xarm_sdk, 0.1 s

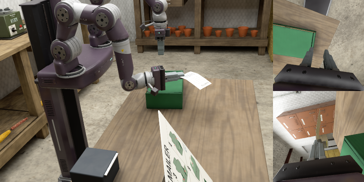R 536 -126 160, 92 39 -1, -1 0 -100, 0. L 408 130 178, 0 -1 -100, -9 100 -1, 36. Base. Camera 665 -1201 640, -26 85 -45, 96 25 -8
right.set_servo_cartesian([536.0, -126.2, 159.9, -90.6, 0.5, -67.2])
right.set_gripper_position(2)
left.set_servo_cartesian([407.8, 129.9, 178.3, -179.7, -0.2, -174.8])
left.set_gripper_position(326)
base.move(0.0, 0.0, 0.0)

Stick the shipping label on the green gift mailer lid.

right.set_servo_cartesian([474.5, -77.7, 158.0, -90.1, 0.1, -48.2])
right.set_gripper_position(0)
left.set_servo_cartesian([413.7, 116.3, 182.6, -179.7, -0.2, -174.8])
